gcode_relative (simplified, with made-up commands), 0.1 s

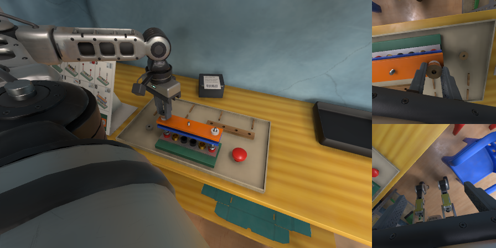R 393 -91 332, 0 0 -100, 0 -100 0, 110. L 283 440 150, 0 0 -100, -18 98 0, 27. Base. Head 53 45. Camera 89 65 507, 43 57 -70, 80 -60 0

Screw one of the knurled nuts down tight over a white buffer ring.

T2 G91 G1 X0.0 Y-0.1 Z0.0 A0.2 B0.2 C10.8 S39.1
